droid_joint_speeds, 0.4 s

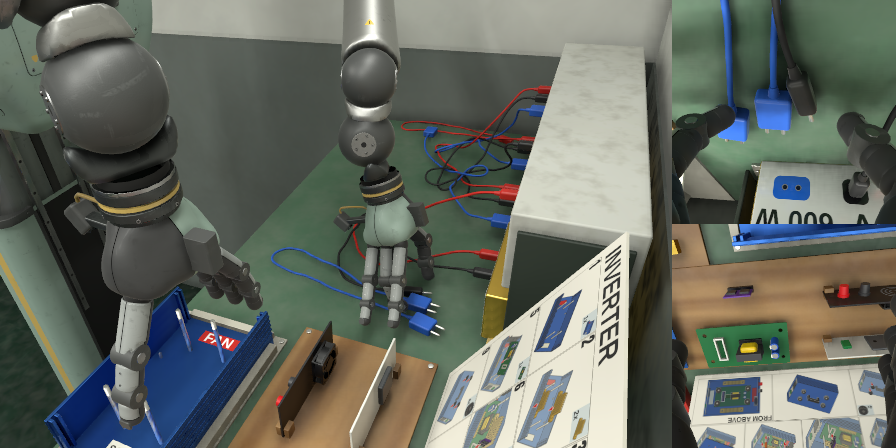R joints 124 50 -125 117 -74 15 62, 474 -282 215, 0 0 -100, 0 100 0, 126, tips 0 -75 145, 23 74 147, 0 74 147, -23 74 147. L joints 89 22 -117 96 -51 -20 63, 578 59 30, 33 -12 -94, 15 99 -7, 67, tips 0 45 145, 23 -101 131, 0 -40 147, -23 -99 132. Torso joints 776. Base. Camera 759 -521 567, -38 73 -57, 91 42 -7

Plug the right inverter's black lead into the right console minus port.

[0.00, 0.00, 0.00, 0.00, 0.00, 0.00, 0.00, 0.00, 0.000, 0.000, 0.000, 0.000, 0.000, 0.000, 0.000, 0.000, 0.000, 0.000, 0.000, 0.000, 0.00, 0.03, 0.00, 0.02, 0.01, 0.00, -0.02, 0.48, 0.000, -0.004, -0.001, 0.000, 0.000, 0.000, 0.000, 0.000, 0.000, 0.000, 0.000, 0.000, 0.000, 0.000, 0.000, 0.000]
